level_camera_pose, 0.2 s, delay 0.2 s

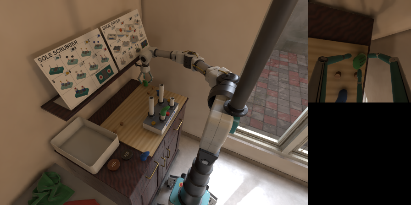R -85 940 1256, -7 97 23, 77 -9 63, 62, tips 0 -37 200, 32 19 200, -32 18 199. Base. Camera 1019, 0 69 72, 100 0 0
R479735564493597523577491563062t500500500i500500500m500500500 B500500500

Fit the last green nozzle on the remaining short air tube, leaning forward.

R480746568493597523577491563054t500506500i495497500m505498500
